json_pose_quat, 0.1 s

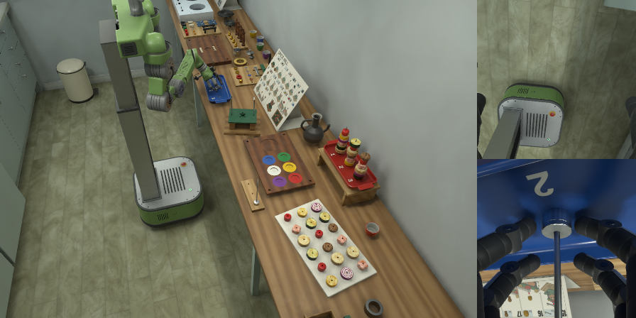R 431 112 883, 54 -18 -82, 32 95 0, 31, tips 18 -24 146, 18 23 146, -18 23 147, -18 -23 146. L 95 750 933, 0 0 -100, 100 10 0, 126, tips 18 74 147, 18 -74 147, -18 -74 147, -18 74 147. Base. Camera 4 -1731 2141, 20 67 -71, 96 -29 0
{"right": {"position": [0.431, 0.112, 0.883], "rotation": [0.294, 0.152, 0.942, -0.047], "gripper": 0.031, "thumb": [0.018, -0.024, 0.146], "index": [0.018, 0.023, 0.146], "middle": [-0.018, 0.023, 0.147], "ring": [-0.018, -0.023, 0.146]}, "left": {"position": [0.095, 0.750, 0.933], "rotation": [0.000, 0.672, 0.740, 0.000], "gripper": 0.126, "thumb": [0.018, 0.074, 0.147], "index": [0.018, -0.074, 0.147], "middle": [-0.018, -0.074, 0.147], "ring": [-0.018, 0.074, 0.147]}, "base": [0.000, 0.000, 0.000]}

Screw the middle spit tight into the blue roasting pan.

{"right": {"position": [0.431, 0.114, 0.884], "rotation": [0.299, 0.078, 0.951, -0.025], "gripper": 0.024, "thumb": [0.018, -0.019, 0.146], "index": [0.018, 0.018, 0.146], "middle": [-0.018, 0.018, 0.147], "ring": [-0.018, -0.018, 0.146]}, "left": {"position": [0.095, 0.750, 0.934]}}
